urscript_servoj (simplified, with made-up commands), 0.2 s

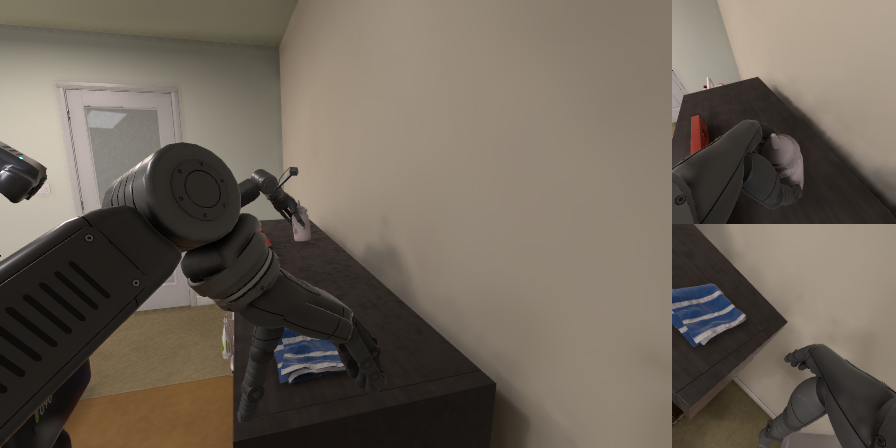R joints 136 67 -96 111 -82 86 -145, 411 -289 117, 0 0 -100, 98 18 0, 96, tips 15 -12 123, 21 106 124, 4 106 125, -12 107 121, -28 103 103. L joints 106 55 -72 42 54 -72 70, 614 646 101, 53 -14 -84, -24 -97 0, 55, tips 15 -11 125, 22 -79 125, 4 -83 125, -13 -78 121, -28 -77 109. Torso joints 313. Camera 345 -585 346, 30 93 -20, 95 -31 0
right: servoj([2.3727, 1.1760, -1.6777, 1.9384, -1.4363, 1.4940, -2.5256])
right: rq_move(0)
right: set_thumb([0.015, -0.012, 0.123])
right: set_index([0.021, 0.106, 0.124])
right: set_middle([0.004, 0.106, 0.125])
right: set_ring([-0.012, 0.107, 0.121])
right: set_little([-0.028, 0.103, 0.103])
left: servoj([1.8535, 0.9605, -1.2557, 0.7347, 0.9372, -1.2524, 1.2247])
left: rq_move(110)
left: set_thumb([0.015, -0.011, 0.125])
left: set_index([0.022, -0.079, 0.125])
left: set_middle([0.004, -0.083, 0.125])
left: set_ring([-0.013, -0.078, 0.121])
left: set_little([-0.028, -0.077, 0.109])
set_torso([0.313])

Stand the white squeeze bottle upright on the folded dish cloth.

right: set_thumb([0.016, -0.012, 0.122])
right: set_index([0.021, 0.105, 0.124])
right: set_middle([0.004, 0.107, 0.125])
right: set_little([-0.028, 0.105, 0.102])
left: servoj([1.8495, 1.0119, -1.2507, 0.9005, 0.9562, -1.3127, 1.2670])
left: rq_move(148)
left: set_thumb([0.016, -0.024, 0.123])
left: set_index([0.021, -0.070, 0.124])
left: set_middle([0.004, -0.080, 0.125])
left: set_ring([-0.012, -0.077, 0.121])
